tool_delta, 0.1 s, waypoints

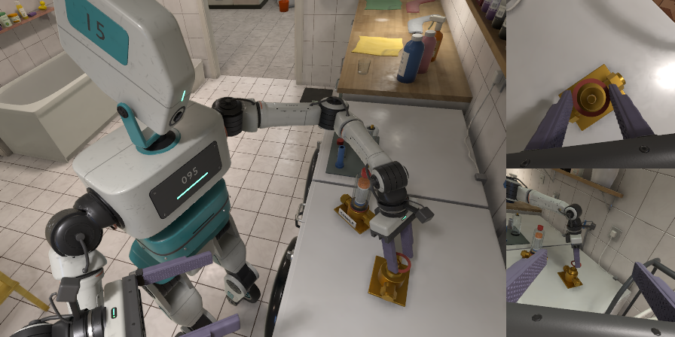R -105 476 224, 91 17 39, 42 -20 -89, 128. L 315 754 409, 22 94 -28, -79 0 -62, 55. Base. Camera 1702, -7 69 72, 100 10 0

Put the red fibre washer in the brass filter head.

R500500500 L492500506500499499497 B500500500
